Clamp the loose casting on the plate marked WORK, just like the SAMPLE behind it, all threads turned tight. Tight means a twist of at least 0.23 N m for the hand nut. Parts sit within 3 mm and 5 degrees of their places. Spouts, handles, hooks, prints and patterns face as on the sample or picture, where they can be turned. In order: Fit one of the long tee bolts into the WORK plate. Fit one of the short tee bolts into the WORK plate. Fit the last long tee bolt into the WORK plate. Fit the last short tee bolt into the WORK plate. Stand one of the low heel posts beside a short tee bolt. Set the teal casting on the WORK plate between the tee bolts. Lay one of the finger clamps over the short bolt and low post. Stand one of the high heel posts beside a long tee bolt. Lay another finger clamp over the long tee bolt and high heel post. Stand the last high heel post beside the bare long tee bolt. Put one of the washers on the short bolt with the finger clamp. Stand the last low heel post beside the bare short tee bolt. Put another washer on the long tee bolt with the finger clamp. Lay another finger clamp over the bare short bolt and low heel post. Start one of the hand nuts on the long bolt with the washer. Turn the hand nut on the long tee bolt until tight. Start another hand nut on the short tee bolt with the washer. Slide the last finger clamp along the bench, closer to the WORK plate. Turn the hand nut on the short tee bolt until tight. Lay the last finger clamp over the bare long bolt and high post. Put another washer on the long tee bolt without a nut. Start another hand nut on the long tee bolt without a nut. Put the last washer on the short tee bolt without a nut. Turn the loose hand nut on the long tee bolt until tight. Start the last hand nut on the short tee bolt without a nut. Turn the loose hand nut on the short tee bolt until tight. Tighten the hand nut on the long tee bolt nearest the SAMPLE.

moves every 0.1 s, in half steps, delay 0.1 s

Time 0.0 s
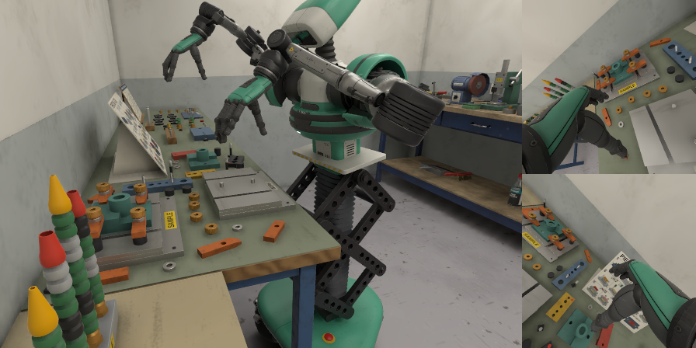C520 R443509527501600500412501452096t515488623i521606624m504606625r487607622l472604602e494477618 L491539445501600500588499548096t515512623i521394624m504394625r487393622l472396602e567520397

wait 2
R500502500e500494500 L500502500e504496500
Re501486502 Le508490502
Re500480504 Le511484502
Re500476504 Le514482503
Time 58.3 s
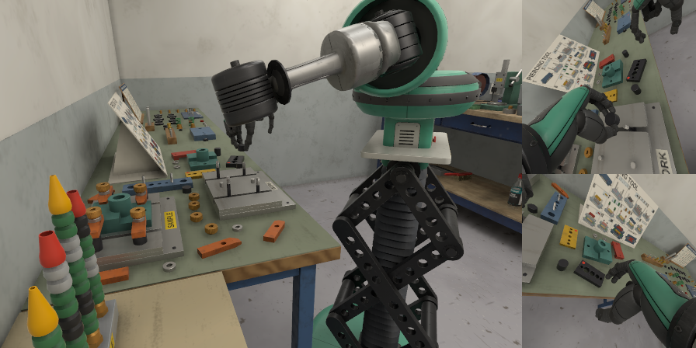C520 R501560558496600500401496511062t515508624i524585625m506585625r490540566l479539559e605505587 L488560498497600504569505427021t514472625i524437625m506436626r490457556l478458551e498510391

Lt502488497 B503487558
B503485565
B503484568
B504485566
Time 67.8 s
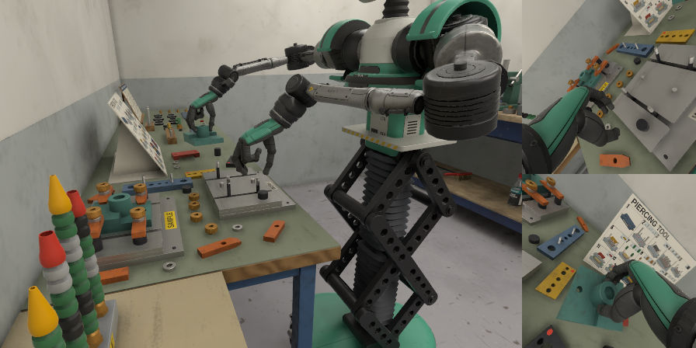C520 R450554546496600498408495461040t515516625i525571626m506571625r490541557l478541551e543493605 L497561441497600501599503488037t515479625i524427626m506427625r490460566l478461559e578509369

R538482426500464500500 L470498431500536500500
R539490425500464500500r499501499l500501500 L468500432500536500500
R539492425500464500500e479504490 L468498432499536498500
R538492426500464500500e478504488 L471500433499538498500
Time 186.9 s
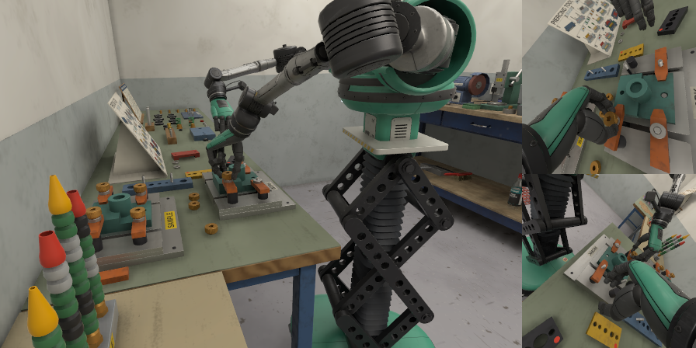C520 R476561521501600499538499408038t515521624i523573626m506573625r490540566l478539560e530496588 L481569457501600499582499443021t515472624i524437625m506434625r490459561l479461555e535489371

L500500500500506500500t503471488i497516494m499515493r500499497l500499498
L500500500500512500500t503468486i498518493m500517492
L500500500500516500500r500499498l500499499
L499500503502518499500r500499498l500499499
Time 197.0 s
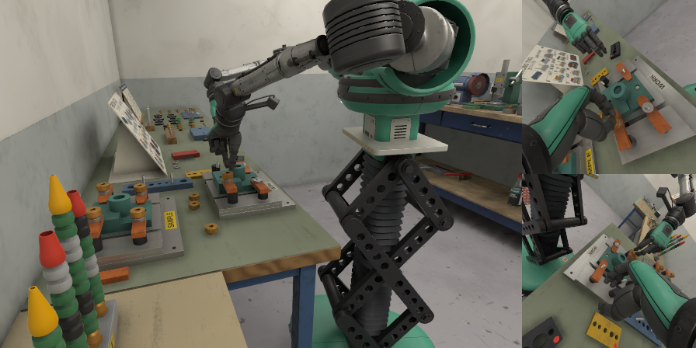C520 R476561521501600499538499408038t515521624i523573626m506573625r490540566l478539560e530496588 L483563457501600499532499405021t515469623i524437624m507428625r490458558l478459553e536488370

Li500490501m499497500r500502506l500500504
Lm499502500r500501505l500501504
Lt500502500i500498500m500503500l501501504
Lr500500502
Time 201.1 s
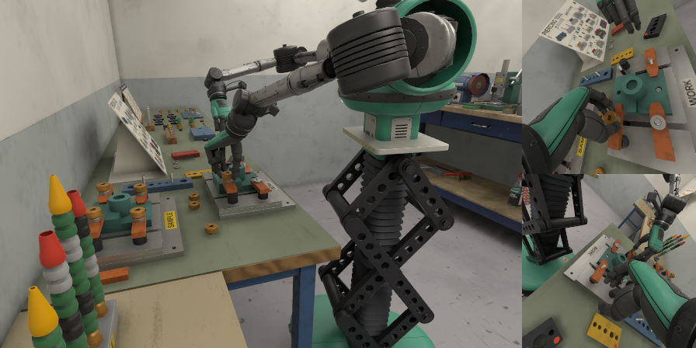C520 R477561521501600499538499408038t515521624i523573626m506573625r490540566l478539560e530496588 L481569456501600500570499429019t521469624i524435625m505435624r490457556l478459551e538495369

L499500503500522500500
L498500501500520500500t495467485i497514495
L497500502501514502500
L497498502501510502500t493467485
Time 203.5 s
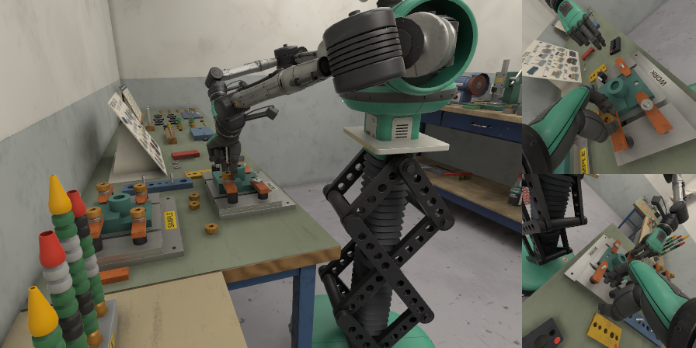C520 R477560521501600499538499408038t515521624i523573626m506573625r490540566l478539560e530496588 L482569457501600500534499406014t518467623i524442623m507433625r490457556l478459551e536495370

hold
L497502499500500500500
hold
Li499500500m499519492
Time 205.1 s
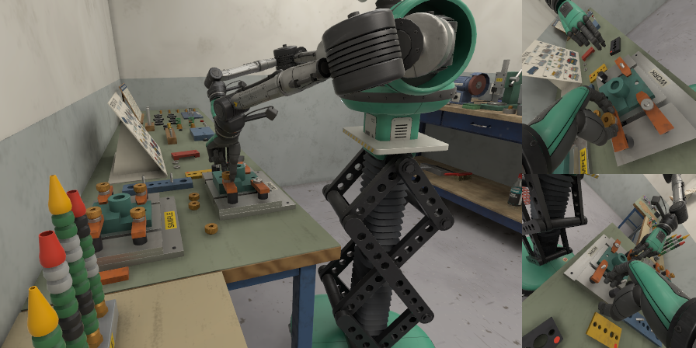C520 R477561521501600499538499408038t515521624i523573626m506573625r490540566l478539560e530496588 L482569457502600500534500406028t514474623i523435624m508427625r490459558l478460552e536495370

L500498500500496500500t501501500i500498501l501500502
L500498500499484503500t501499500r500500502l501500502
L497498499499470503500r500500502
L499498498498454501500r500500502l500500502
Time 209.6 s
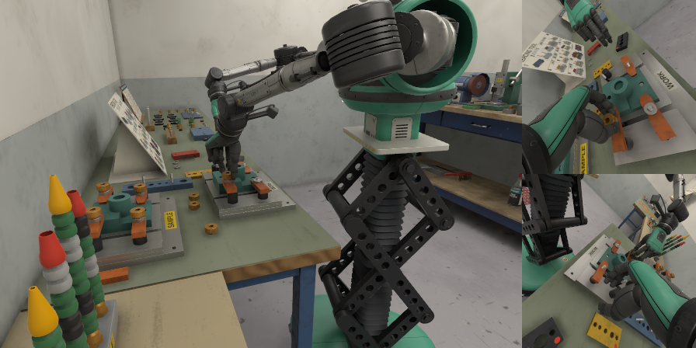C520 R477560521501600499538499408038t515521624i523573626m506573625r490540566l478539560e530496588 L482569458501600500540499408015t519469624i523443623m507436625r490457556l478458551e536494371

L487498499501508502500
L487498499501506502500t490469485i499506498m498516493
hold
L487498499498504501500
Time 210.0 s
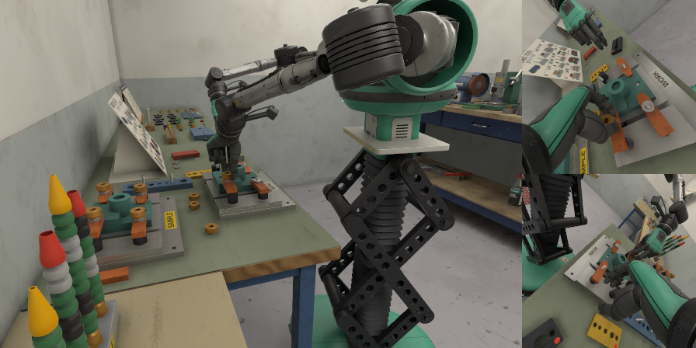C520 R477560521501600499538499408038t515521624i523573626m506573625r490540566l478539560e530496588 L482569457501600500536500407014t518469623i523444623m507435625r490457556l478458551e536494371

L486498500498504501500i499504499
hold
L486498500501502502500
hold
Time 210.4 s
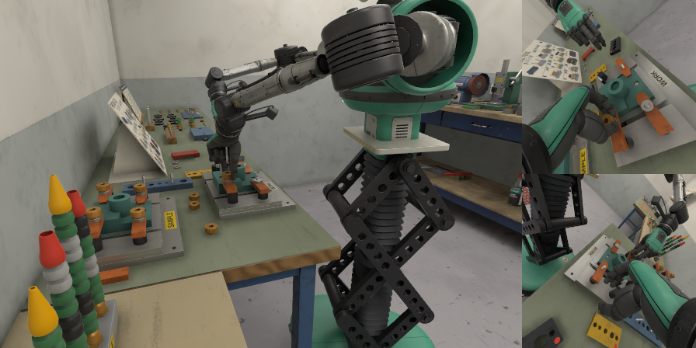C520 R477560521501600499538499408038t515521624i523573626m506573625r490540566l478539560e530496588 L482569457502600500534499406013t518468623i523445623m506435625r490457556l478458551e535494371

hold
L496502500500500500500t490470485i499503498m499517492
hold
hold
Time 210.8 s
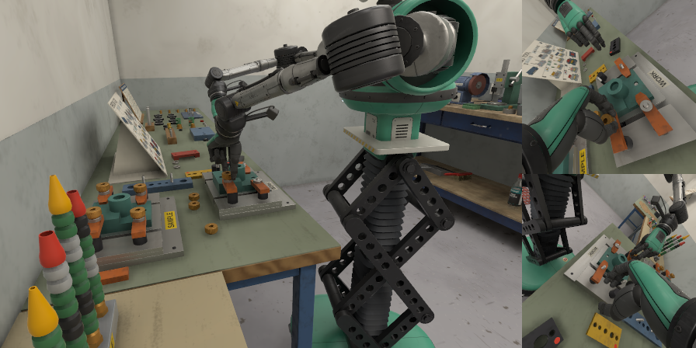C520 R477560521501600499538499408038t515521624i523573626m506573625r490540566l478539560e530496588 L483569458502600500534499406010t515466622i522447622m507435625r490457556l478458551e536495370

Lt492474488i499506497
hold
R492502491500504500500 Lt495486494i500502499m500510496
R484502475500512500500 Lt500499500i501496502m500501500
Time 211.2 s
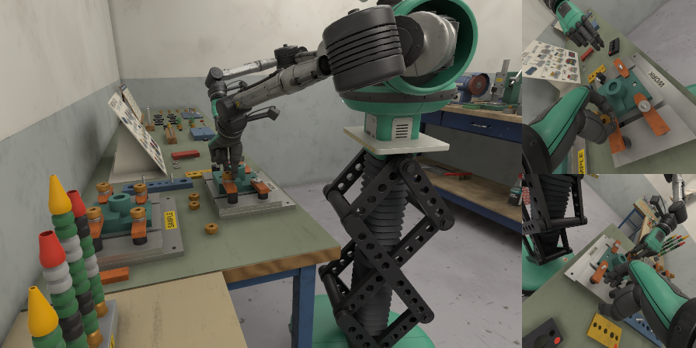C520 R477560521501600499538499407038t515521624i523573626m506573625r490540566l478539560e530496588 L483569458502600500534499406008t515466622i522452620m507435625r490457556l478458551e536495370

R475502454500520500500 L487490499t500501500i501495502m500499500
R468502435500528500500 L492476498i500495502m499498500
R463500424500532500500 L490464488t498500499i500496501m500498500
R462500420500534500500e469492463 L476460466t498500499i500497500m500498500
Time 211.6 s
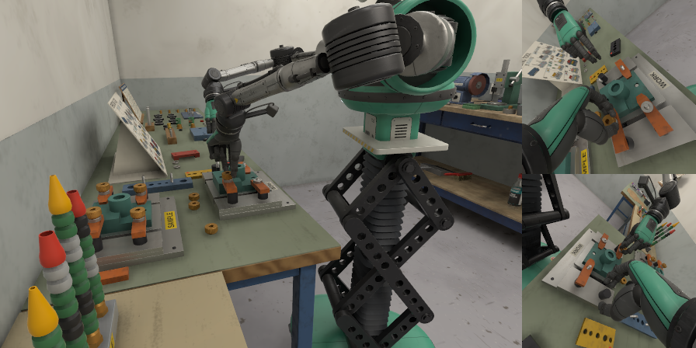C520 R470561507501600499519499402038t515521624i523573626m506573625r490540566l478539560e524496582 L482565457502600500534500406017t516469623i523443623m507432625r490457556l478458551e537493370

R464498418500536500500 L462468441500494500500t499503501i501493502m500504500r500503511l501503509
R464498418501536502500 L454480425500480500500t500505502i501492503
R465500420501536502500 L446492416500468500500i501493502r500502508
R465500420499536503500 L443496415500462500500i500497501m500504500e521492484
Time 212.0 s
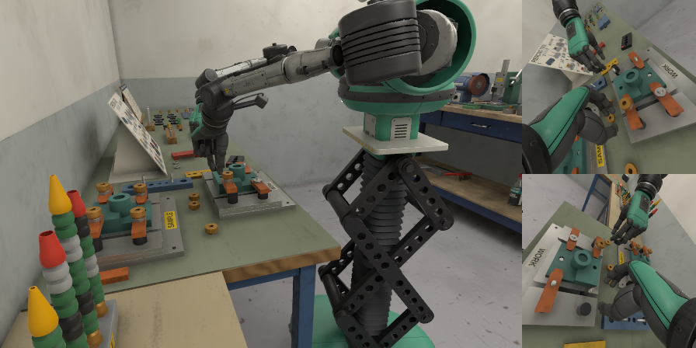C520 R462561490502600500492500400038t515521624i523573626m506573625r490540566l478539560e517495572 L472560442501600501546500411022t515473624i524436625m507436625r490460566l479461559e542493365

R463506421499536503500e470484443 L446500416498462501500m500504500e516490487
R465514423499536503500e470484436 L446498416498462501500m500504500e512494490
R467528431499536503500e474492438 L446498416500462500500m500504500e510496493
R477552446500536500500e480502444 L446500416500462500500m500504500
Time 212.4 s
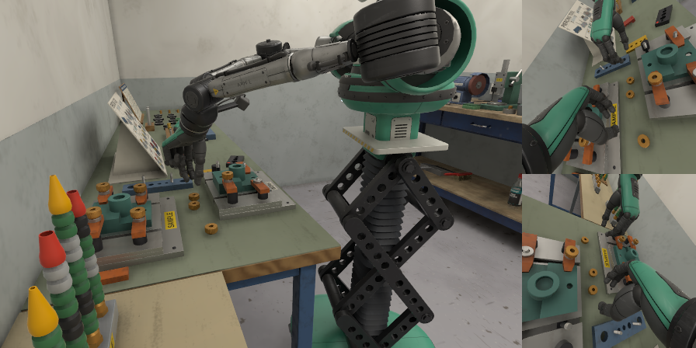C520 R456563475501600500469500405038t515521624i523573626m506573625r490540566l478539560e512492563 L461560426501600500567499426022t515474624i524435626m507440625r490460566l479461560e544491364

R484560465500532500500 L444500417498462501500m500505500
R493554485499524503500 L444498417498462501500m500505500
R499542498499516503500 L445500419498462501500m500505500
R501528502501510502500 L447498418498462501500t500499500i500501500m500502500
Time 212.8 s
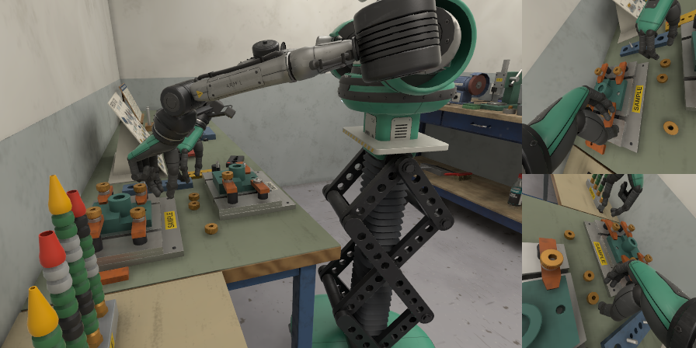C520 R453576468501600499449500414038t515521624i523573626m506573625r490540566l478539560e509494553 L448561405501600501587499451018t515474624i524435626m507447625r490460566l479461560e544491364

R501516502 L447500418498462501500t501487497i499507498m499504497r500500499l500500499
R500506500 L446504416498462501500t500498500i500502500m500502500r500500501l501500500
R499504503500500500500 L446514420498462501500t500496501i500504500r500500501l501500500e474502522
L452532429498462501500i501502501l500500501e464506528
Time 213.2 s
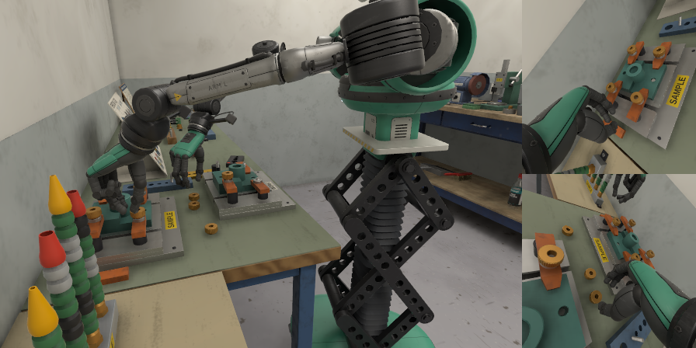C520 R453578468501600500448500415038t515521624i523573626m506573625r490540566l478539560e509494552 L437561389501600500597499475009t515468623i523438625m506449624r490460566l479461559e541492366

L464546447498466501500t500496500i500505500
R500498500 L481552474499472503500t500494500i500505500
L496546493498482501500t500494500i500506500r500500499
L501530502498490501500t500495500i500505500
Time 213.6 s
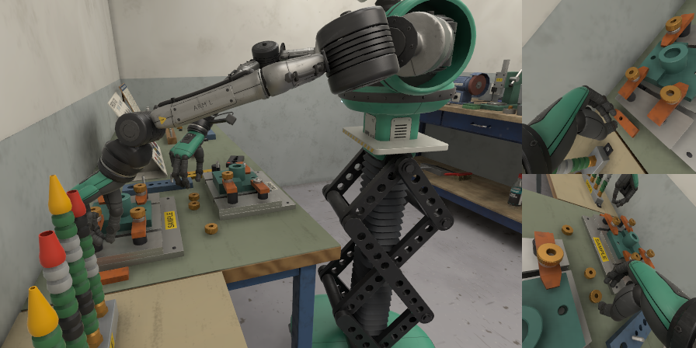C520 R453578468501600500448500415038t515521624i523573626m506573625r490540566l478539560e509495552 L431572379501600500600499499001t515463625i524444626m507449625r490460567l479461560e534495372

L501516502t500495500i500505500
L499508503t500494498i499503499m499503499l500500499
L500504500t502481492i498510496m499509495r500499498l500500498
Lt504469484i496515492m498515491r500500497l501500497
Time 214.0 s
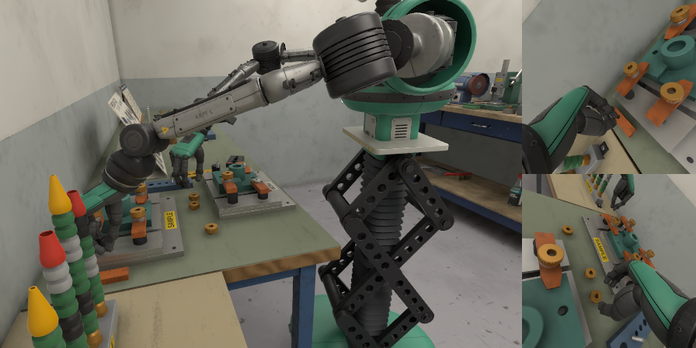C520 R453578468501600500448500415038t515521624i523573626m506573625r490540566l478539560e509495552 L431575380501600500600499501000t516458624i523449625m506451625r490460565l478461559e534496372

Lt503475488i497512494m499512493r500500497l501499497
Lt501485494i497508497m499507497r500500497
Lt500495498i499503499m500501499r500500497l501500498
R503504501 Lt499502500i500501500m500498501r500500497l500500498
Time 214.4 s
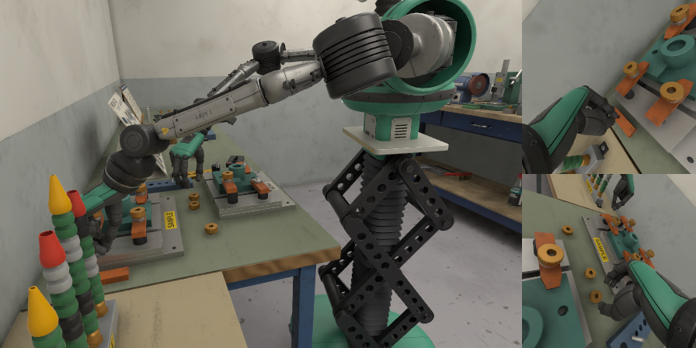C520 R453578468501600500448500415038t515521624i523573626m506573625r490540566l478539560e509495552 L431575379501600500600499501000t516455623i524449625m506453624r490460562l479460556e534496372

R504514500 Li500501500r500500497l500500498
R504524500 Lr500499498l500499498
R503534501e499516491 Ll500499499
R500536500498500501500e499520491 L500504500r499499501
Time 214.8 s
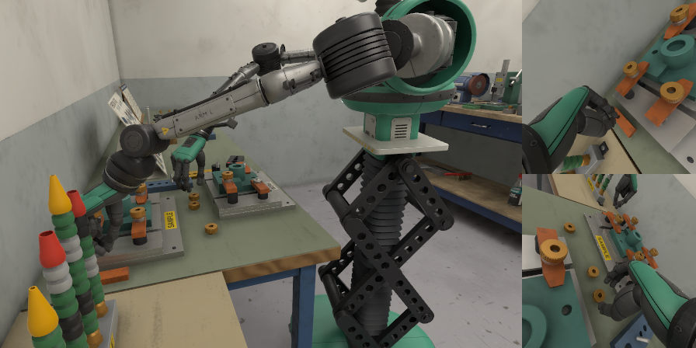C520 R454583468501600500448500415038t515521624i523573626m506573625r490540566l478539560e509497551 L431575379501600500600499501000t516458623i524448626m505451625r490459559l479459553e534496372

R500530500e500518493 L500518500l500500501
R500520500t500505500i500495500m500495500e500510493 L499528503r500500501
R500514500 L499530503
R500510500 L500530500i500502499
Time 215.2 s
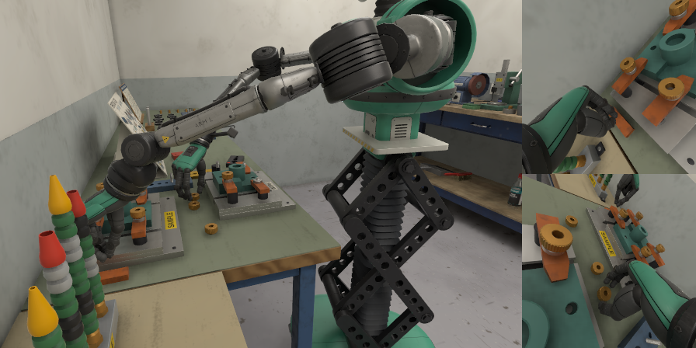C520 R454588468501600499448500415030t515524624i523569626m506570625r490540566l478539560e509500550 L431580380501600500600499501000t515458623i524448626m505451625r490459560l478459554e533499374

R500504500t501504499i500497499 L502530499
R500500500t501508499i500495499m500497499r500500497l501501498 L500522500i499502499
Rt501510498i500495499m500496499l501501497 L500516500
Rt501507499r500500497 L500510500
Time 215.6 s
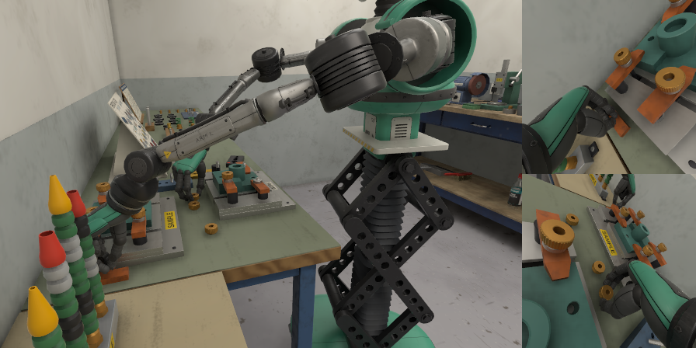C520 R454589468500600499448500415024t515528624i524567625m506567625r490540564l479540558e509500549 L431585380500600500600500501000t515458623i524449625m505451625r490459560l478459554e532502376

Rt500507498i499495499m500496499r500500497l501500498
Rt500508498i499494499r500500497l501500498
Rl500500498 Lm501500500
Rt501508498r500500497l500500498
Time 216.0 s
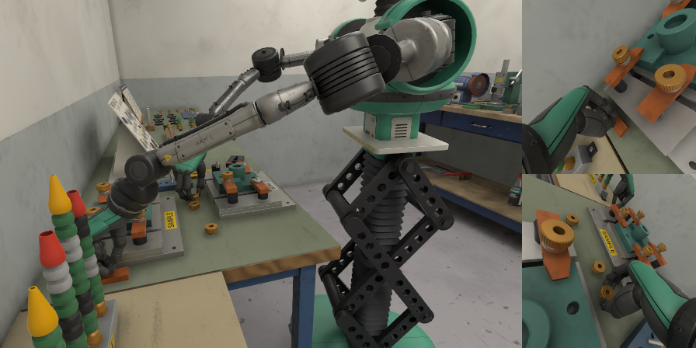C520 R454589468500600499448500415023t515528624i524566625m506567625r490540561l479540555e509500549 L431586380500600500600500500000t515458623i524449625m505451625r490459560l478459554e532502376

L500500500
Rt501509498m500496499r500501497l500501498 L502504499500498500500
Rl500501498 L502506499
Rl500501498 L500506500
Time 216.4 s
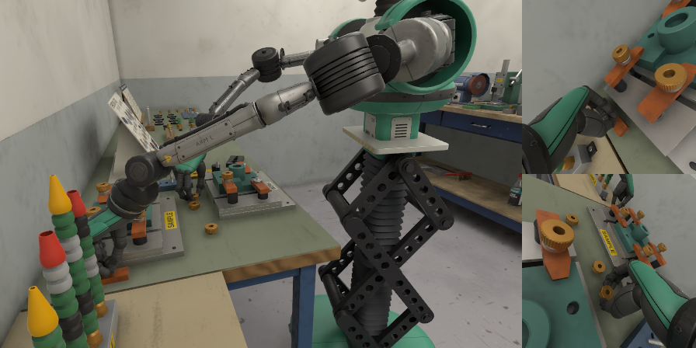C520 R454589468500600499448500415023t515528624i524566625m506567625r490541557l478541553e509500549 L431587380500600500600500501000t515458623i523449625m506451625r490459560l478459554e532503376

Rt501510498r500501499 L500506500
Rl500501499 L500500500
hold
Rr499501499
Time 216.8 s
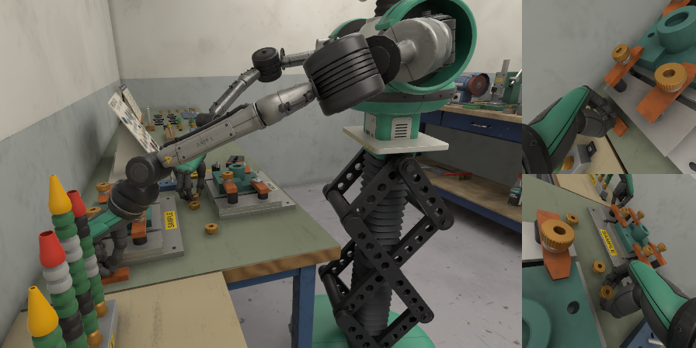C520 R454589468500600499448499415023t515528624i524566625m506567625r490542556l478542551e509500549 L431587380500600500600500501000t515458623i523449625m506451625r490459560l478459554e531503376

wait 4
L502504499m499500500
L502508499500502500500
L506508498
L510508501
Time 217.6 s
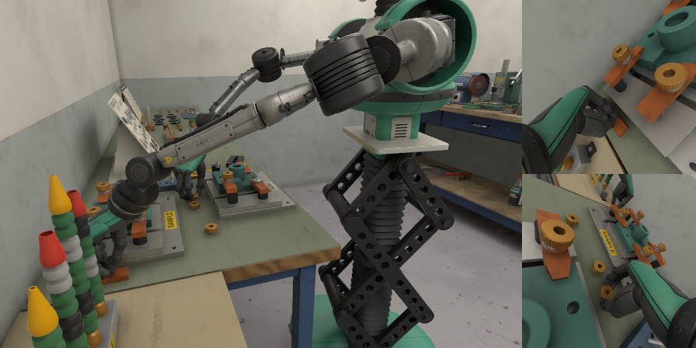C520 R454589468500600499448499415023t515528624i524566625m506567625r489542556l478542551e509500549 L431587380500600500600500501000t515458623i523450625m505451625r490459560l478459554e532503376

L517508504t500494498i499503499m500502499
L525508505t501491497i499505498m500503498r500499499l500500499
L533508507r500499498l500499498
L539508508r500499497
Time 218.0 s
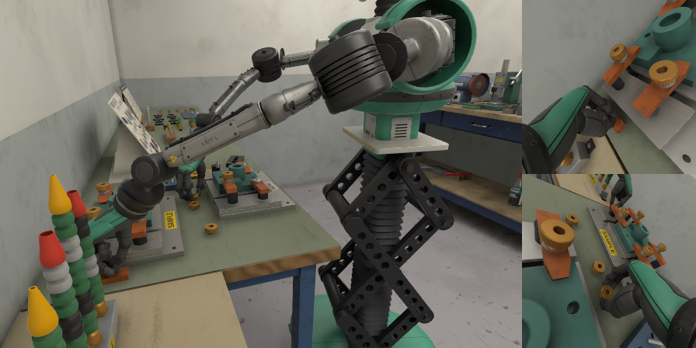C520 R454589468500600499448499415023t515528624i524566625m506567625r489542556l478542551e509500549 L434587380500600500600500501000t515457623i523449625m505451624r490459560l478459554e534501373

L544508510t501492497m501503498l500499498
L548508512r499499498
L551508512t500499500i499502499m501500500l500500499
L548498512t499500500i499501500m500500501r500500501l501501501
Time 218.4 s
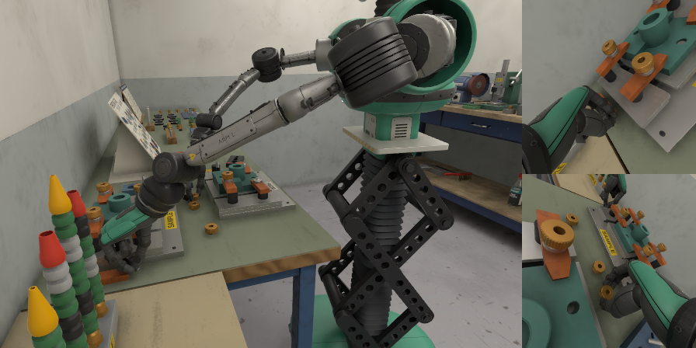C520 R454589468500600499448499415023t515528624i524566625m506567625r489542556l478542551e509500549 L444588383500600500600500501000t516456623i524449625m506451624r490457557l478458551e542498366

L549498513r500501502l501501502e534486476
L549498513m499500500r500501503l501501502e529488479
L546500513i500502499l500501502
L545502511
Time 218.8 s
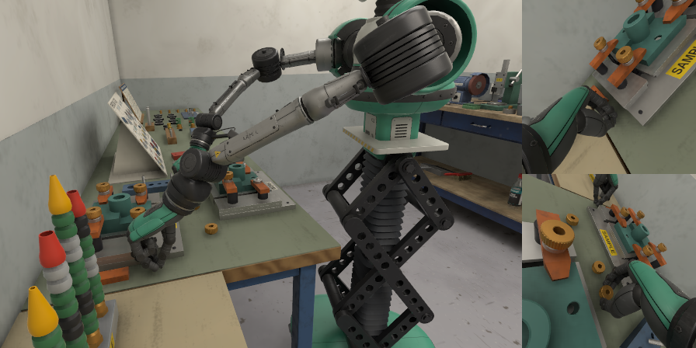C520 R454589468500600499448499415023t515528624i524566625m506567625r489542556l478542551e509500550 L454587385500600500600500501000t516458623i523448626m506451625r490458559l479459553e549496361

L540500510r500500501
L534500509
L529500508
Rt502510497i499494498r500501500 L520500506
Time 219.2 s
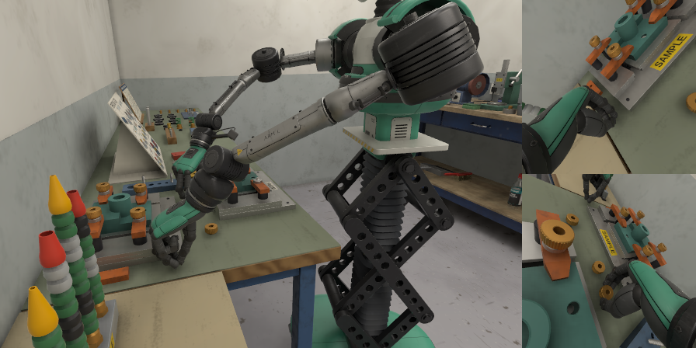C520 R454589468500600499448500415023t515528624i524566625m506567625r489542556l478542551e509500550 L463588387500600500600500501000t516457623i524448625m505451625r490459560l478460554e555496358

L514500503
L508500502
L504496502t500498500m501501500
L501492502
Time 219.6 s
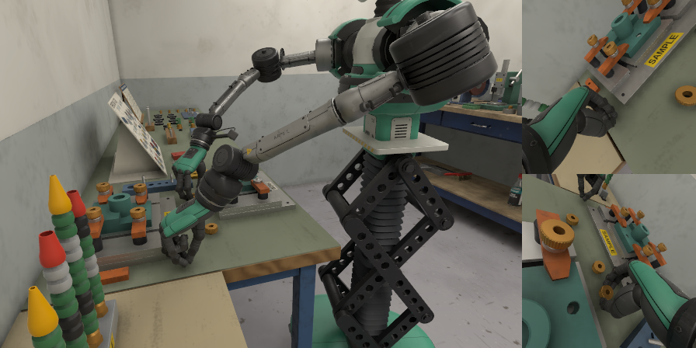C520 R454589468500600499448500415023t516528624i524566625m506567625r490543556l478542551e509500550 L465588388501600500600499500000t516457623i524448625m505451625r490459560l478460554e557496357

L500482500
L500476500i499502499m500501499
L500482500
hold
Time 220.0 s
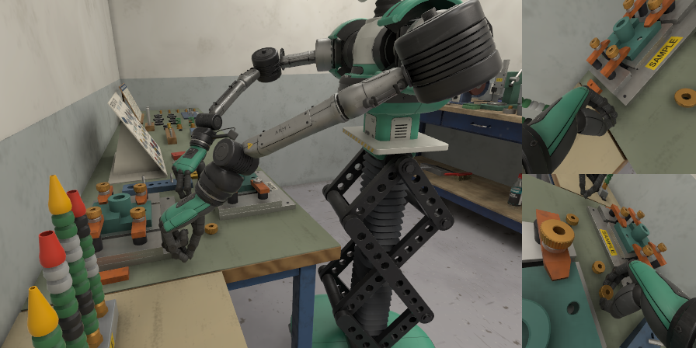C520 R454589468500600499448500415023t516528624i524566625m506567625r490543556l478542551e509500549 L465584388501600500600499501000t516457624i524448625m506451625r490459560l478460554e558495357

hold
hold
L500492500500506500500t499501499i500501500m500498500r500500501l501500501
L500486500500514500500t499510500i501492501m500489501r500500502l501500502
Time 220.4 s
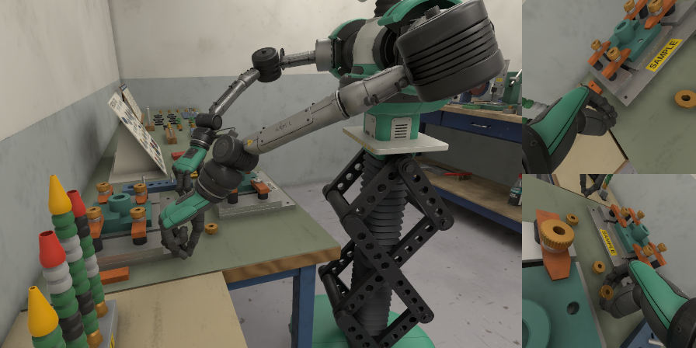C520 R454589468500600499448500415023t516528624i524566625m506567625r490543556l478542551e509500549 L465583388501600500600499499000t516457624i524448625m506450625r490459560l478460555e558495357

L500488500500524500500t499519501i501484501m500479502r500502504l501502503
L502492499500532500500t499520501i500482500m500480500l500502503
L500492500500536500500i499486499r500501503l500501502
L500492500500536500500m500495499r500500502
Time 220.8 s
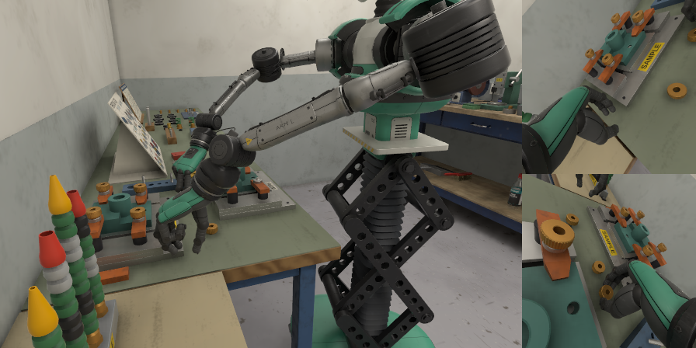C520 R454589468500600499448500415023t516528624i524566625m506567625r490543556l478542551e509500549 L465581388501600500597499477033t515477624i524430626m506429625r490460564l479462558e559494356

L498492501500536500500m500498500l500499501
L497492499500536500500e491496504
L497494499500536500500
L497492499500536500500
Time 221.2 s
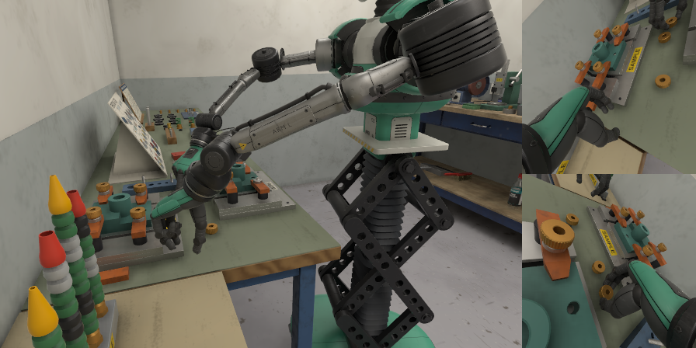C520 R454589468500600499448500415023t516528624i524566625m506567625r490543556l478542551e509500549 L464579388500600500588500452037t515479624i524427625m506427625r490460566l478461559e558494357

L499496498500538500500
L497494499500538500500
Rt500509498 L496494500500536500500
L494494499500536500500
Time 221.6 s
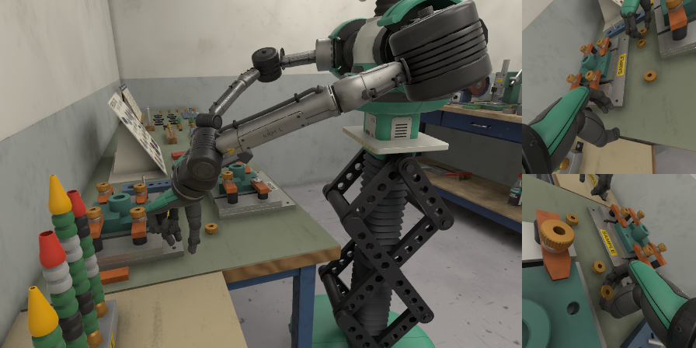C520 R454589468500600499448500415023t516528624i524566625m506567625r490543556l478542551e509500549 L464578388501600500574499432038t515479624i524427625m506427625r490460566l478461559e556496358

L494496499500536500500
L494496499500536500500
L496494500500538500500
L496494500500536500500
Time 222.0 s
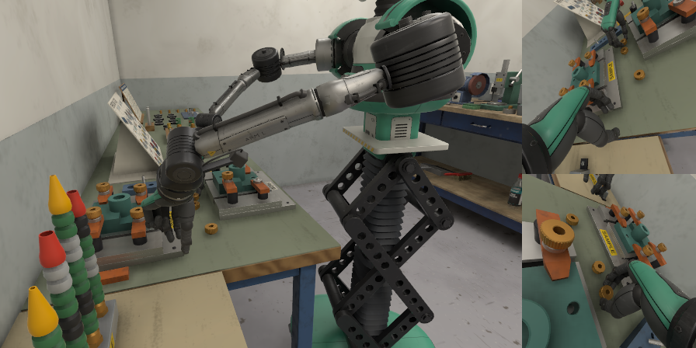C520 R454589468500600499448500415023t515528624i524566625m506567625r490543556l478542551e509500549 L463577387500600500549500413038t515479624i524427625m506427625r490460566l478461559e549499361

L496496498500528500500
L496498498500522500500e476500515
L497498499500516500500
L500498500499510498500
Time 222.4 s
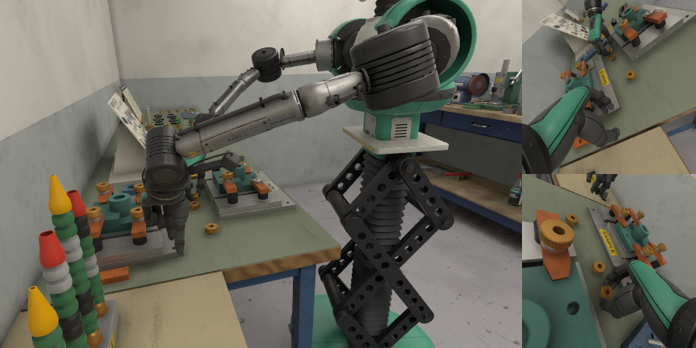C520 R454589468500600499448500415023t515528624i524566625m506567625r490543556l478542551e509500549 L462577387500600501533500406038t515479624i524427625m506427625r490460566l478461559e544499365

hold
hold
hold
R500484500 L500486500t500506500i500494500m500494500
R500466500 L498468501t500511500i500489500m500489500
